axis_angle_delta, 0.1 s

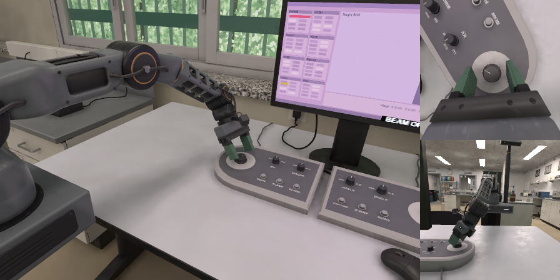R 651 -216 73, -9 -53 -84, -93 35 -12, 59. Camera -84 -513 505, 78 44 -45, 50 -87 2

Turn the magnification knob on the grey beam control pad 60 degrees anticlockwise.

position: 0.0 -0.3 -1.1; rotation: -0.72 -0.62 0.30 0.3; gripper: 4.7
